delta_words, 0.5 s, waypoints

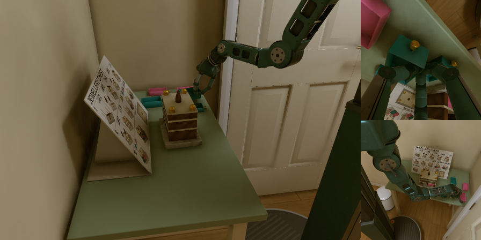R 73 472 1097, -39 91 -15, 36 0 -93, 0, tips 0 -10 152, 5 3 151, -5 3 150. Base. Camera 1331, 0 49 87, 100 1 0

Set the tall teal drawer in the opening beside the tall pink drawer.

R right 16 up 32 near 1 cw 1 open 44t500534475i465480463m534480465 B500500500
